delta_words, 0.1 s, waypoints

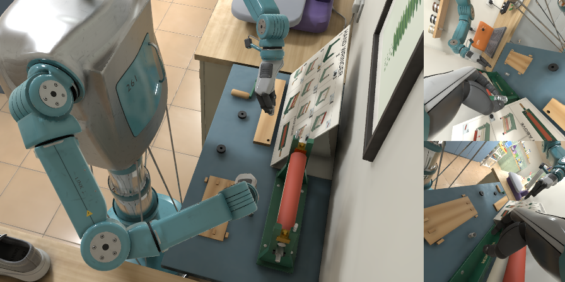R 100 1003 548, 25 97 -3, 11 0 99, 18, tips 15 24 125, 15 70 125, 6 44 74. L 170 930 818, 30 94 -14, 37 2 93, 6, tips 16 -31 124, 16 -60 125, 6 -44 67. Base. Camera 1145, 0 80 60, 100 0 0

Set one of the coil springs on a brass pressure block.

R right 1 down 30 away 19 tipaway 0 open 1t500500499i500500500m501500500 L right 38 up 40 near 38 cw 1 close 6t501494499i500504500m500500500 B500500500
